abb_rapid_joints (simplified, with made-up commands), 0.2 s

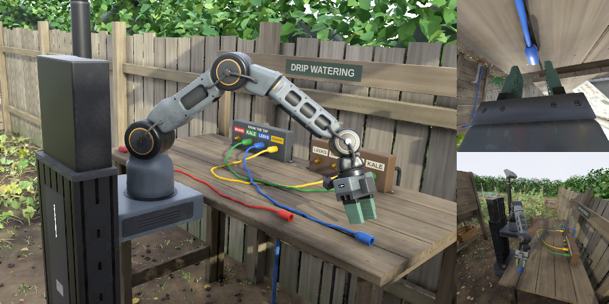R joints 58 43 81 -23 37 52, 338 -535 66, -2 -41 -91, 100 -6 0, 41. Torso joints 451. Base. Camera -594 -1067 484, 65 72 -25, 75 -66 4
MoveAbsJ [58.3,43.3,81.3,-23.0,37.3,51.5], v10, fine, tool0;
g_MoveTo 40.7;
Set_torso [451.1];
Set_base [0.0,0.0,0.0];

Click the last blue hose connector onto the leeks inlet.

MoveAbsJ [58.4,43.5,81.2,-23.2,37.1,51.6], v20, fine, tool0;
Set_base [-0.1,0.0,0.0];
